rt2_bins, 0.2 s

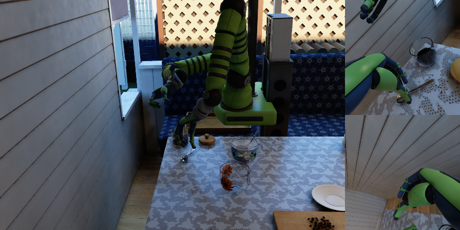R 406 496 222, -22 96 -15, 95 17 -27, 33, tips 14 17 147, 23 65 144, 6 65 144. L 293 582 60, 3 8 -100, -94 34 0, 28, tips 15 -19 147, 23 -62 144, 6 -62 144. Camera 201 1884 724, 11 -92 -37, -99 -10 -5

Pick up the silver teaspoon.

0 128 128 128 128 128 127 184 128 128 128 128 128 128 128 128 128 128 128 128 128 128 128 194 128 128 128 128 128 128 128 128 128
